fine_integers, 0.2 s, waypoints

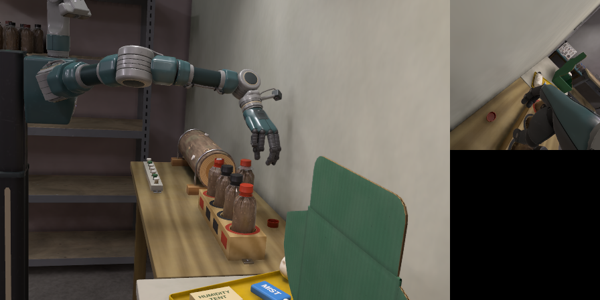R 647 -494 200, 1 -1 -100, 25 -97 1, 53, tips 15 13 124, 24 80 125, 7 80 125, -10 40 66, -22 39 60. Base. Camera 201 -1799 489, 24 95 -20, 97 -23 7
64676,-49371,19998,31028,4019,201,5276,1466,1253,12441,2417,8021,12489,654,8036,12490,-966,4041,6638,-2165,3900,5982,0,0,0

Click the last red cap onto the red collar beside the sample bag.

66738,-49940,17416,30727,6673,-105,5279,1479,1224,12415,2413,7976,12534,650,7978,12505,-966,4040,6644,-2097,3901,5962,1,0,0
